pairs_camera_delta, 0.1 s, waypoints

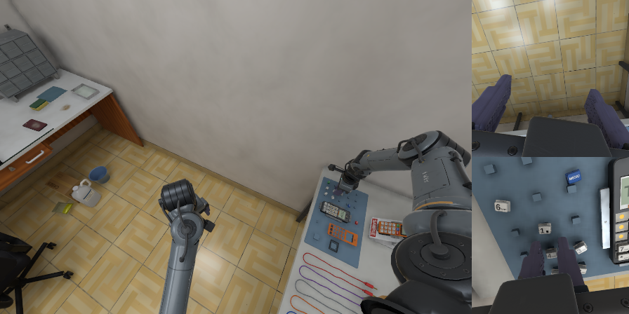R 511 170 982, 0 58 82, -50 71 -50, 20. L -141 215 652, 0 58 82, 74 -55 39, 94. Base. Camera 1730, 0 -58 -82

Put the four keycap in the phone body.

R: position x=+0 y=+0 z=+3 rotation rx=+0.1 ry=-0.2 rz=-0.5 | L: position x=+0 y=+0 z=+0 | base forward=+0 left=+0 turn_left=+0.0
